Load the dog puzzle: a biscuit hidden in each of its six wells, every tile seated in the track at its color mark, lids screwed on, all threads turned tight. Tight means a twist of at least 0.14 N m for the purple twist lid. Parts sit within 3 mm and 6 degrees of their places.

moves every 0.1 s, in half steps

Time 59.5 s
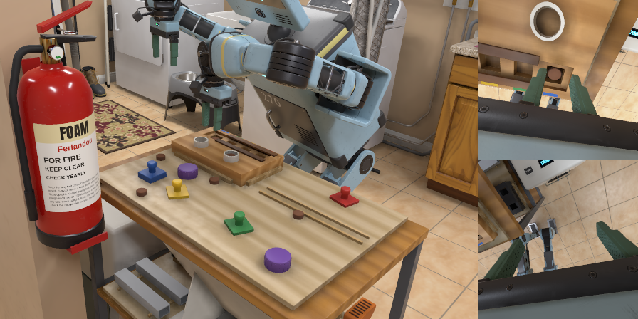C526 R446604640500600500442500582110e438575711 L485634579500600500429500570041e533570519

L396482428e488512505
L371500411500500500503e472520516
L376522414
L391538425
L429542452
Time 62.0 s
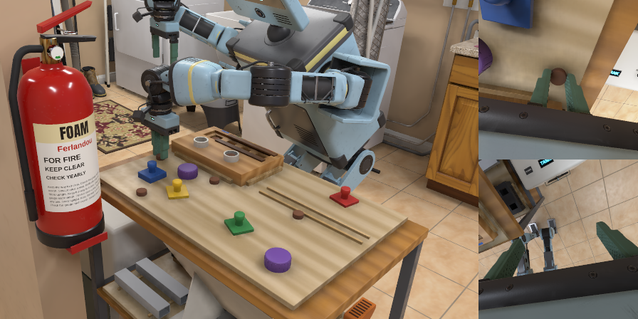C526 R445604640500600500442500582110e437575711 L453649556500600500428500570023e522584523

hold
L500500500
L504476500
L514444504
L542420511
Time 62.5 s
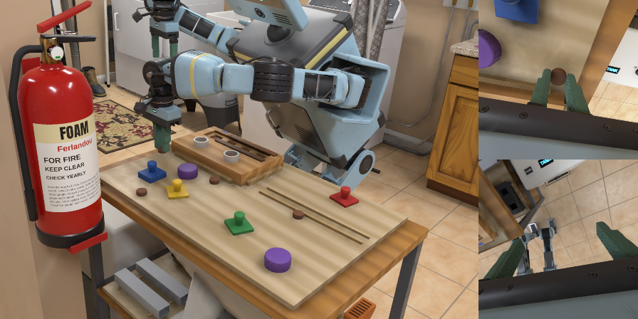C526 R445604640500600500442500582110e438575711 L455641557500600500428500570023e524582523

L572418519e549446471
L598448522e559454462
L608482526e561472459
L587504521e547488467
L556510514
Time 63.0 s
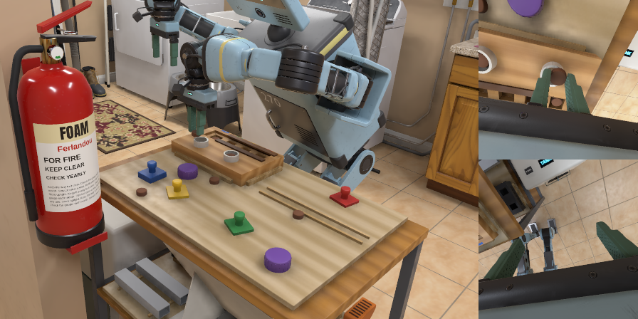C526 R445604640500600500442500582110e438575711 L478633563499600500428500570023e537572514

L528510507
hold
hold
hold
hold
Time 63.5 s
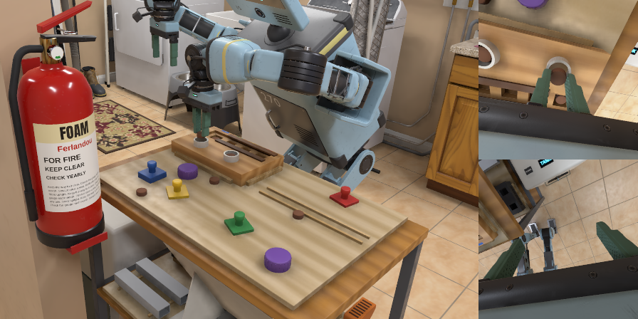C526 R445604640500600500442500582110e438575711 L480634563500600500428500570023e539572513

hold
hold
hold
hold
hold
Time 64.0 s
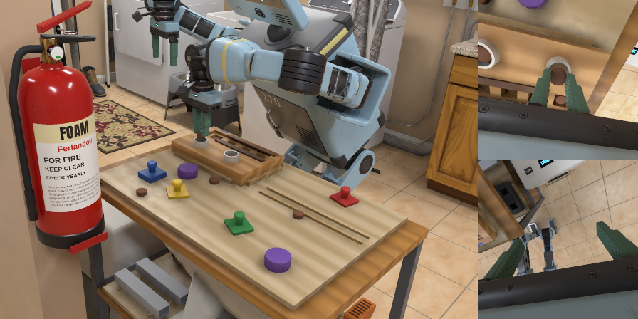C526 R445604640500600500442500582110e438575711 L480634563500600500428500570023e539572513

hold
L498512499
L498524499
L498522499
L498510499500500500510
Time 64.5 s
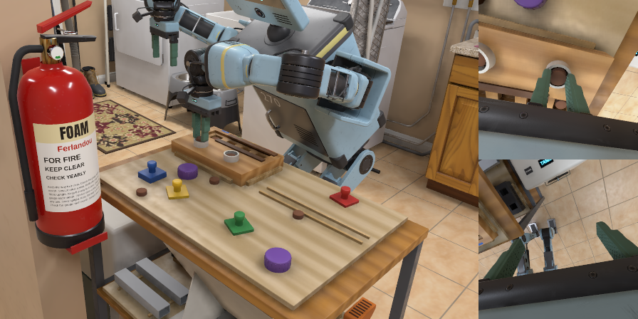C526 R445604640500600500442500582110e438575711 L480637563500600500428500570024e538574512

L500504500500500500509
hold
hold
L499496497
L491480483
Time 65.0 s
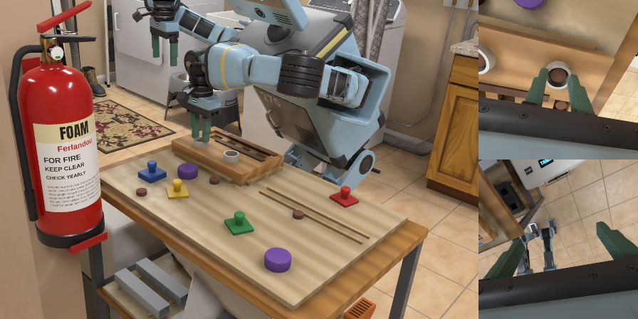C526 R445604640500600500442500582110e438575711 L480637563500600500428500570032e538574512

L476466461500500500505
L446472411e508502493
L420488366500500500508e499516495
L418502355e486524501
L425508366e476524509
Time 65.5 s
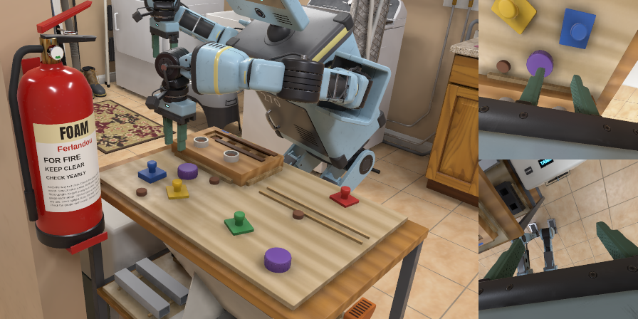C526 R445604640500600500442500582110e438575711 L465632537501600501428500570041e538577512

L430508381499500502503e464524518
L441516399e459528523
L451526414e454530527
L455532423
L466530443
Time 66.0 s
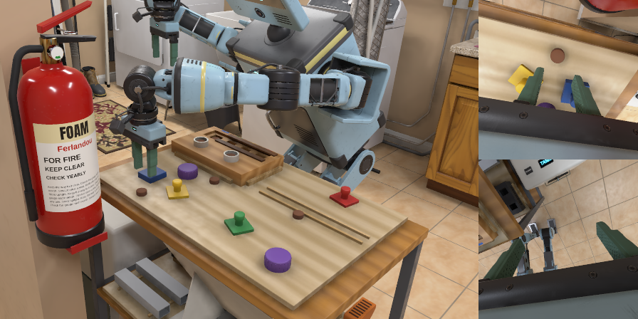C526 R445604640500600500442500582110e438575711 L449638509500600501428500570044e527584518

L480528470
L492518491
L497508498
hold
hold
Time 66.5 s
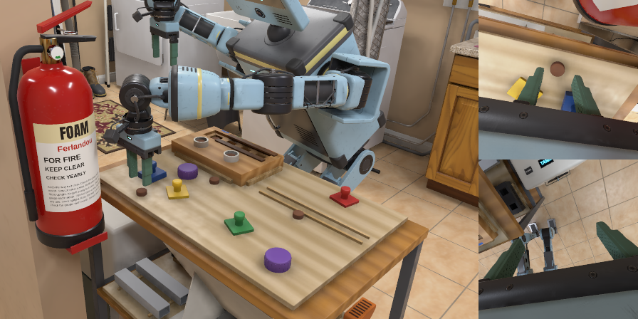C526 R445604640500600500442500582110e438575711 L448642506500600500428500570044e524588521

hold
hold
hold
hold
hold
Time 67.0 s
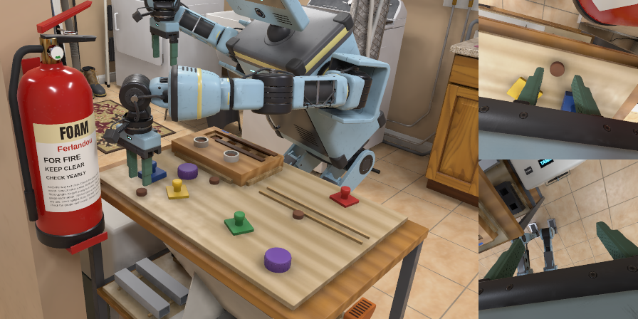C526 R445604640500600500442500582110e438575711 L448642506500600500428500570044e524588521

hold
hold
hold
L502526501
L504548500500500500490
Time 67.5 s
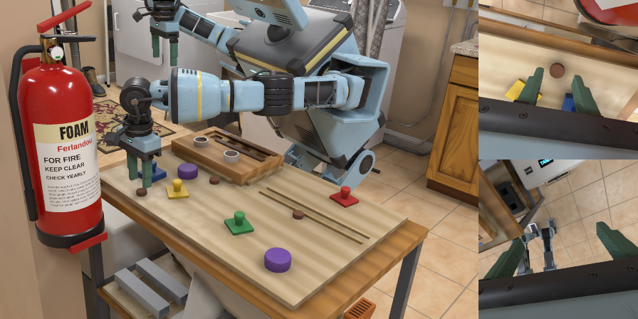C526 R445604640500600500442500582110e438575711 L448645507500600500428500570044e524589520

L504544500
L500522500500500500476
hold
L500502500
hold
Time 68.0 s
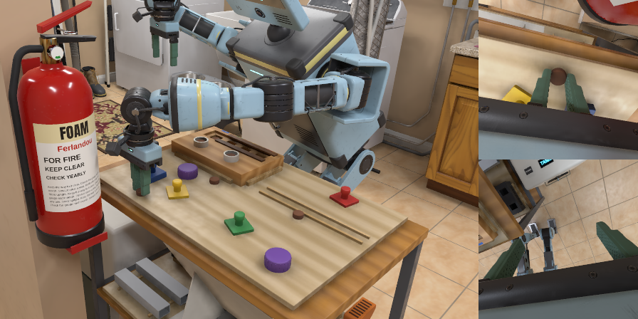C526 R445604640500600500442500582110e438575711 L448649507500600500428500570023e525592519

L502498501
L510474510
L519444523e526458483
L536430546
L552430565
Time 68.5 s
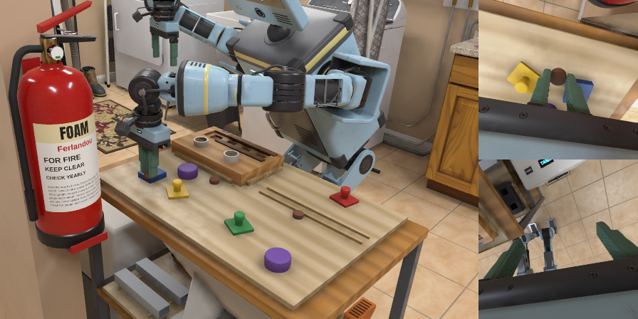C526 R445604640500600500442500582110e438575711 L454638514500600499428500570023e530585516

L563434576
L572454588e554456474
L580480602
L588494611
L599496624e539478485
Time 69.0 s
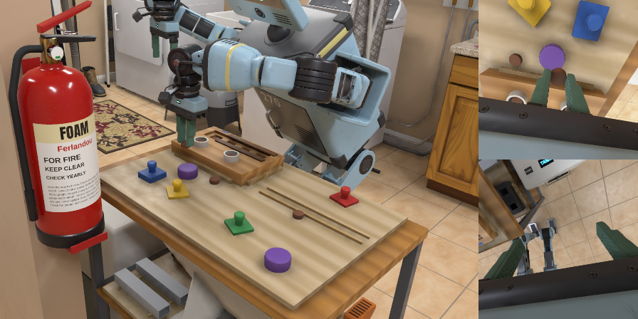C526 R445604640500600500442500582110e438575711 L475630540499600499428500570023e544575508

L607504634e525474496
L608520637e507482504
L600532627e491486511
L573532593
L548526558
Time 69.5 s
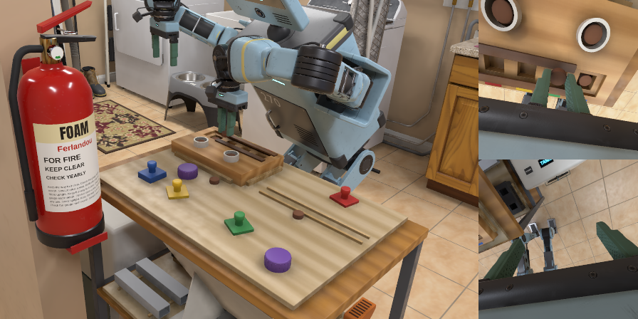C526 R445604640500600500442500582110e438575711 L498635569499600499428500570023e546570509

L522514526
L505504507
hold
hold
hold
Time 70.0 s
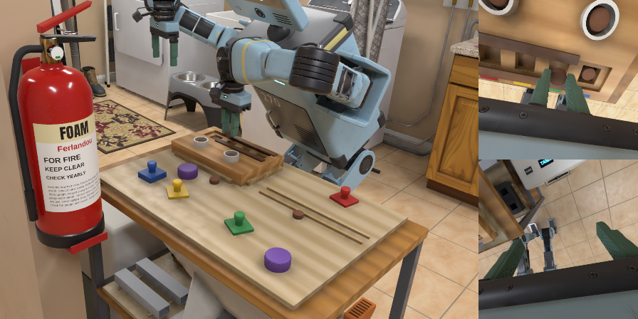C526 R445604640500600500442500582110e438575711 L500636572500600500428500570023e545570510

hold
hold
hold
hold
hold
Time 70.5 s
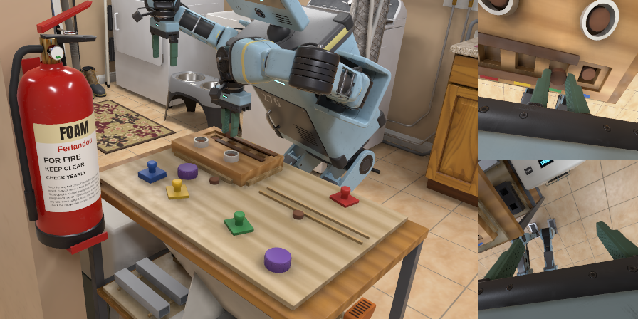C526 R445604640500600500442500582110e438575711 L500636572500600500428500570023e545570510

L500504500
L500526500
L500546500
L500538500
L500518500500500500510
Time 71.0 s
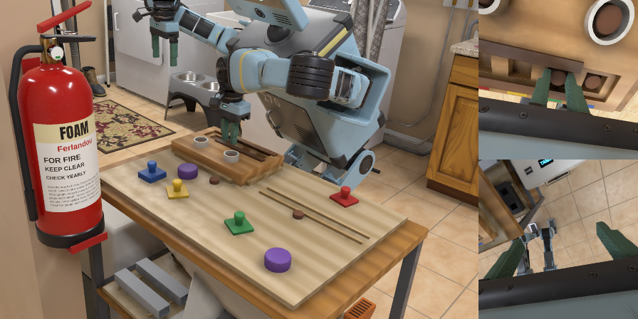C526 R445604640500600500442500582110e438575711 L500644572500600500428500570024e543574509

L500506500500500500509
hold
hold
L498496499
L499472497
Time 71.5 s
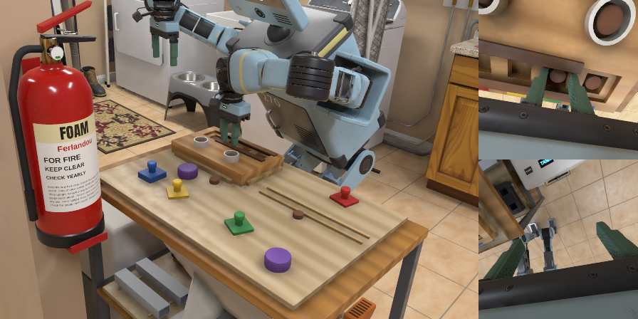C526 R445604640500600500442500582110e438575711 L500644572500600500428500570032e543574509

L499446490500500500504e520468502
L492442454
L482454411500500500505
L473476359
L467498330500500500503
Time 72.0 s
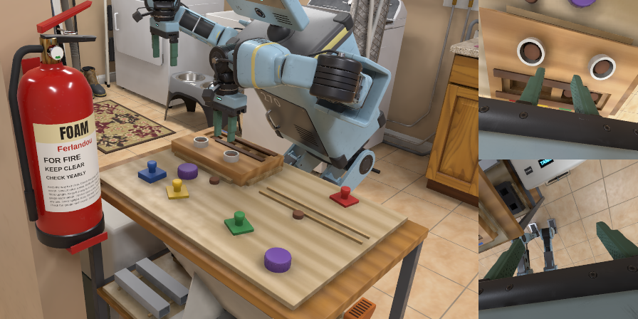C526 R445604640500600500442500582110e438575711 L496632549500600501428500570044e556573504

L470518337e557532470
L476532366
L486532420
L494528466
L498514492
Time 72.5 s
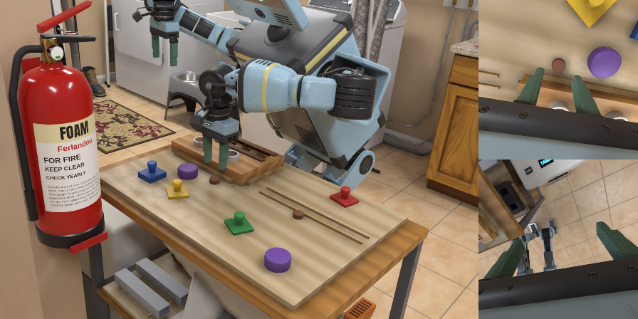C526 R445604640500600500442500582110e438575711 L492639525500600501428500570044e565580499

L498504499
hold
hold
hold
hold
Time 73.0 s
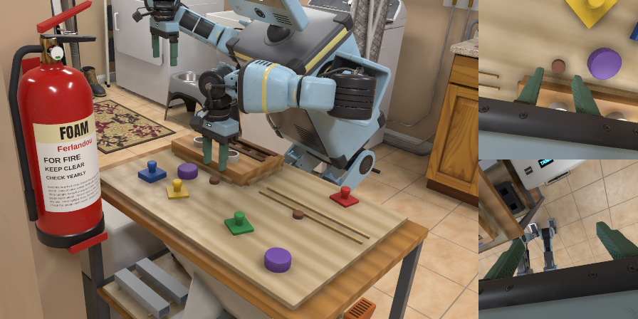C526 R445604640500600500442500582110e438575711 L492639525500600500428500570044e565580499

hold
hold
hold
hold
hold
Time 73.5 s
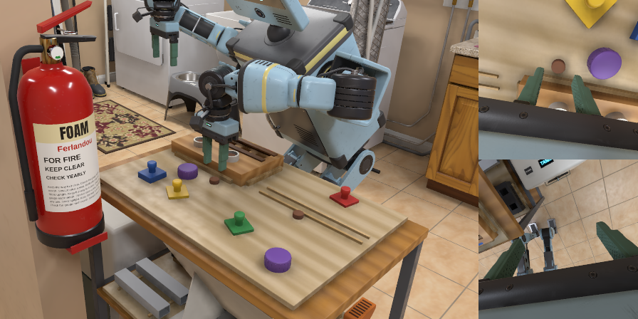C526 R445604640500600500442500582110e438575711 L492639525500600500428500570044e565580499

L499524502
L499544502
L502548501
L500536500500500500490
L500524500
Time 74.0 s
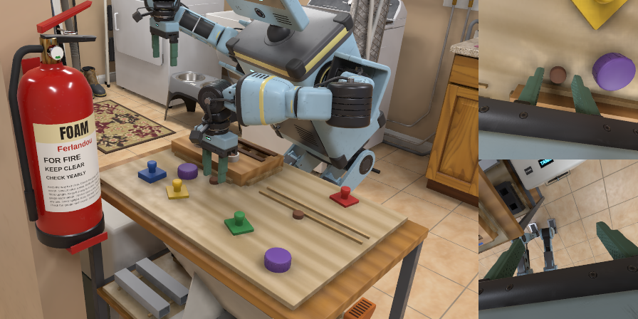C526 R445604640500600500442500582110e437575711 L492648525500600500429500570036e564584498

L500514500500500500476
hold
hold
hold
L500496500
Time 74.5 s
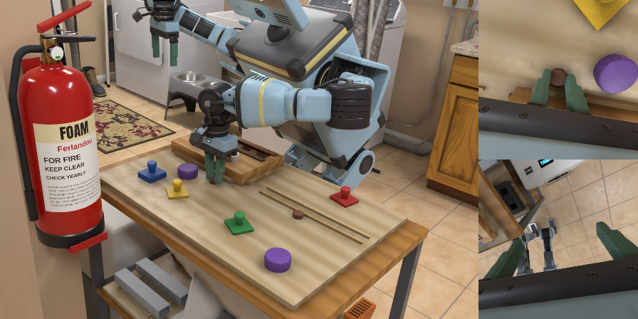C526 R445604640500600500442500582110e438575711 L492649525500600500429500570023e564585498

L500472500
L501442503e504472505
L511416518e509456508
L522410543e510450510
L539436580
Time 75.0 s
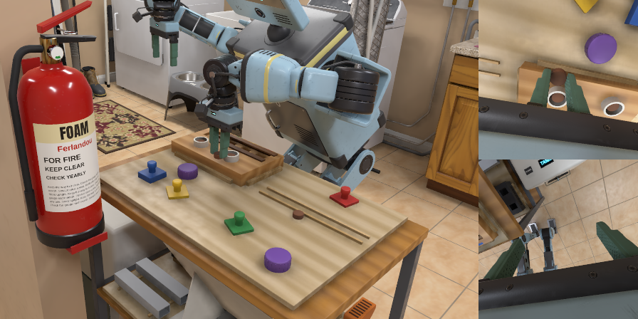C526 R445604640500600500442500582110e438575711 L494633529500600500429500570023e565577499

L556476611
L566510626
L565528623e473482514
L550532594
L532528560
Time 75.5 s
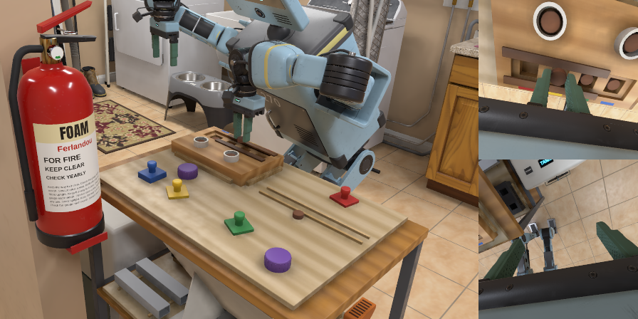C526 R445604640500600500442500582110e438575711 L509634559500600499429501570023e561572502

L513516529
L504506509
hold
hold
hold
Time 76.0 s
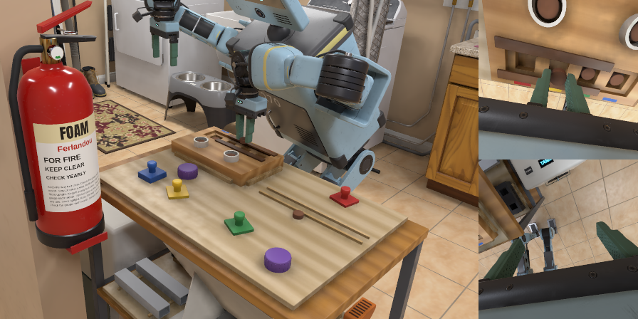C526 R445604640500600500442500582110e438575711 L511636562500600500429500570023e559572503

hold
hold
hold
hold
hold
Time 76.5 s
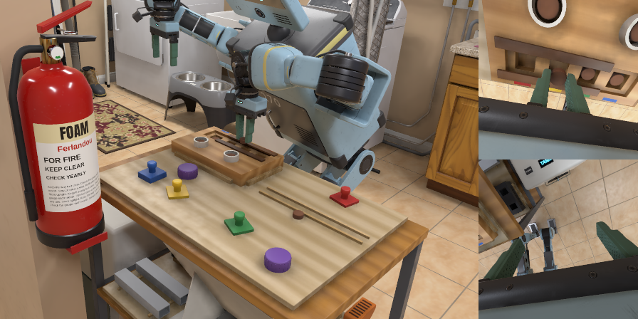C526 R445604640500600500442500582110e438575711 L510636562500600500429500570023e559572503

hold
L500526500
L500548500
L500540500
L500518500500500500510
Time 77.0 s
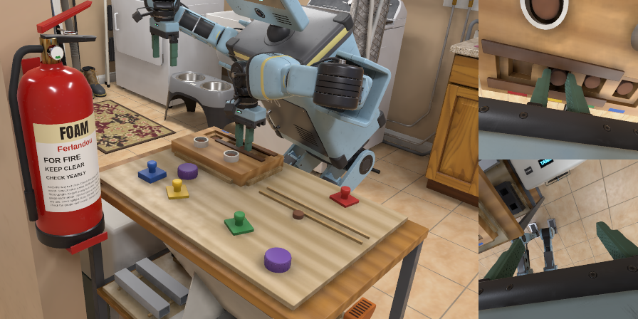C526 R445604640500600500442500582110e438575711 L510644562500600500429500570023e557576502

L499506502499500502509
hold
L500500500
L500496500
L501474498
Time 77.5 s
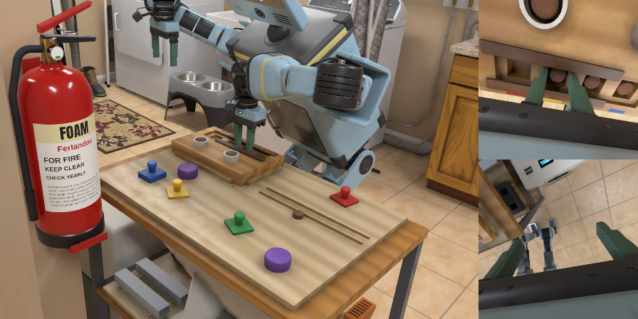C526 R445604640500600500442500582110e438575711 L510643562500600500429500570032e557576502

L503452490
L515456458500500500503e555486488
L533476420501500498505e594508474
L553490373e637536466
L565498344500500500503e663556474
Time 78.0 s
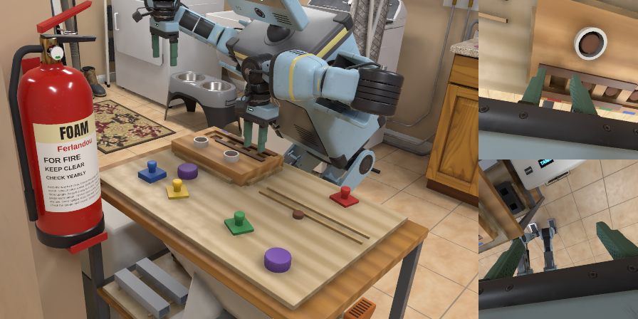C526 R445604640500600500442500582110e438575711 L519635541500600501429500570041e578577497

L571500326e666560492
L573500323
L573510323
L570522332498500499504
L553524369
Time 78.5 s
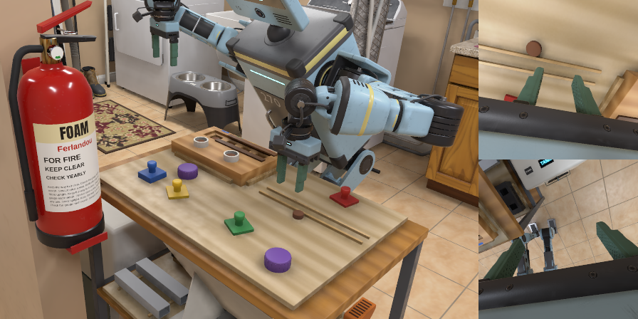C526 R445604640500600500442500582110e438575711 L538638496499600501428499570044e614593500

L536522414
L516514456
L505506484
hold
L498500499498500499500
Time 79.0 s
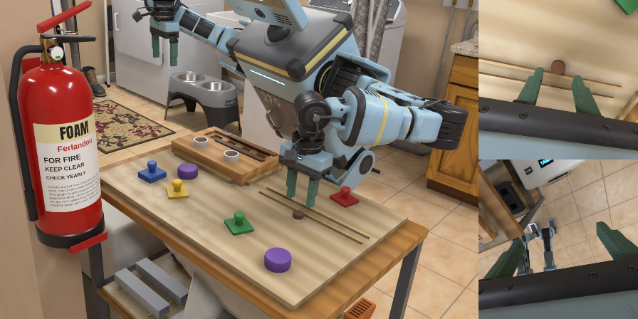C526 R445604640500600500442500582110e438575711 L542640488500600500428500570044e618595501

hold
hold
hold
hold
hold
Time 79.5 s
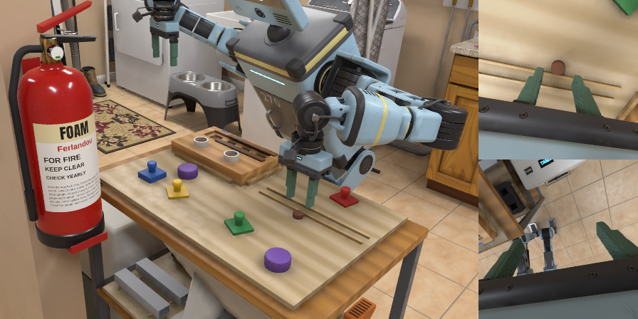C526 R445604640500600500442500582110e438575711 L542640488500600500428500570044e617595501

hold
hold
hold
L502530501
L502556501500500500490
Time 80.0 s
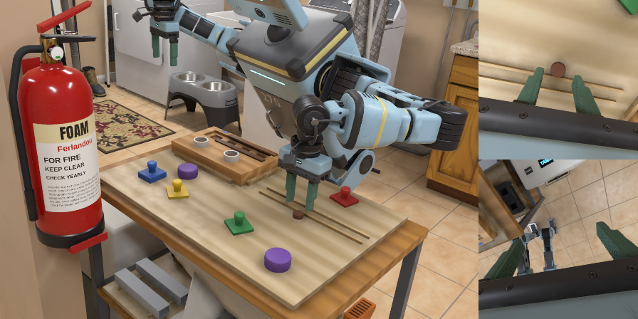C526 R445604640500600500442500582110e438575711 L542645488500600500428500570044e618596501

L500546500
L500522500500500500480
hold
L500504500
hold
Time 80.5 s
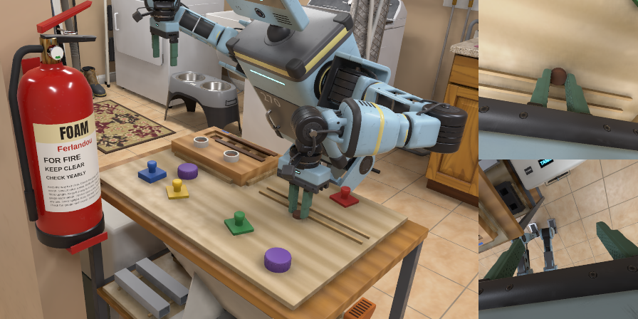C526 R445604640500600500442500582110e438575711 L542649488500600500429500570023e618597501

L500498500
L499474502
L496444511
L482426554e486474496
L466424603e468462491
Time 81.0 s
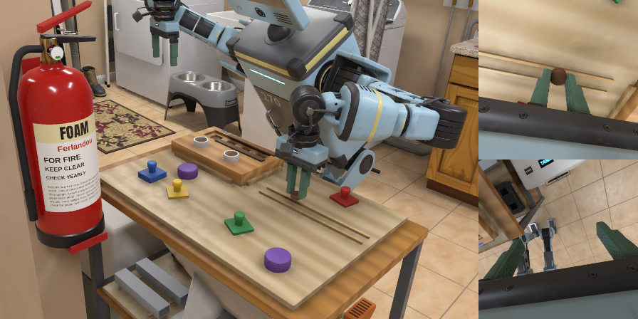C526 R445603640500600500442500582110e438575711 L539637496500600500428500570023e616594501

L452452650e442456485
L442484684e407450481
L438504695e377442482
L441512693e351444490
L456518652e361470500
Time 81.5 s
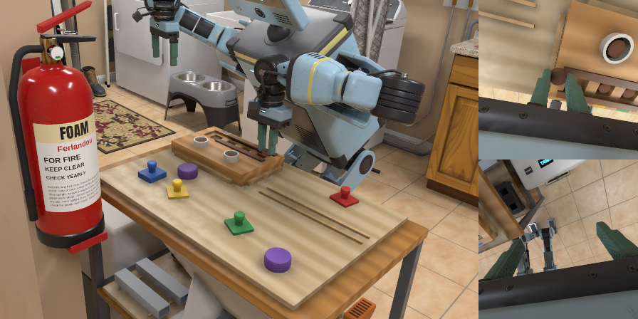C526 R445604640500600500442500582110e438575711 L524634543501600498429501570023e589580496

L470518600
L484512551
L494504518
hold
hold
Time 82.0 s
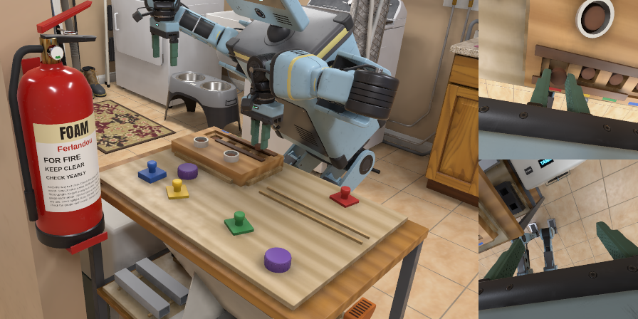C526 R445604640500600500442500582110e438575711 L521636553500600500429500570023e575578497

hold
hold
hold
hold
hold
